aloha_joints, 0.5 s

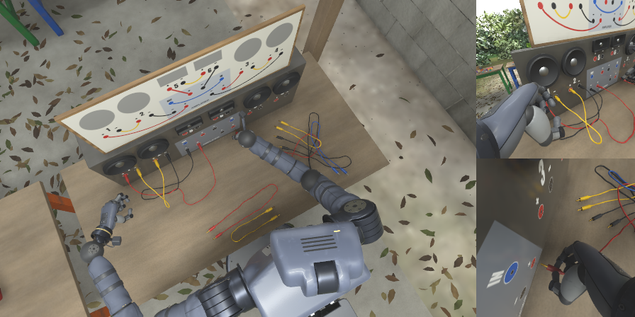R joints 31 7 -34 78 6 -88 138, 616 -105 50, 45 46 -77, -6 -84 -54, 0, tips 17 36 105, 19 56 107, 6 45 63, -11 43 56, -22 42 51. L joints -4 59 9 88 112 -54 -30, 507 418 205, 15 -57 -81, -93 19 -31, 12, tips 17 -28 106, 17 -66 108, 7 -44 74, -10 -40 66, -21 -39 60. Torso joints 805. Base. Camera 171 118 1355, 25 -13 -96, -47 -88 0
[-0.067, 1.035, 0.152, 1.534, 1.959, -0.937, -0.515, 0.12, 0.017, -0.028, 0.106, 0.017, -0.066, 0.108, 0.007, -0.044, 0.074, -0.010, -0.040, 0.066, -0.021, -0.039, 0.060, 0.541, 0.128, -0.585, 1.359, 0.104, -1.538, 2.408, 0.00, 0.017, 0.036, 0.105, 0.019, 0.056, 0.107, 0.006, 0.045, 0.063, -0.011, 0.043, 0.056, -0.022, 0.042, 0.051, 0.805, 0.000, 0.000, 0.000]

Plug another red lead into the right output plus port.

[-0.067, 1.035, 0.152, 1.533, 1.960, -0.937, -0.516, 0.12, 0.017, -0.028, 0.107, 0.017, -0.066, 0.108, 0.007, -0.044, 0.074, -0.010, -0.040, 0.066, -0.021, -0.039, 0.059, 0.553, 0.127, -0.586, 1.335, 0.111, -1.505, 2.381, 0.00, 0.021, 0.060, 0.089, 0.023, 0.034, 0.091, 0.006, 0.044, 0.063, -0.011, 0.043, 0.055, -0.021, 0.041, 0.052, 0.805, 0.000, 0.000, 0.000]
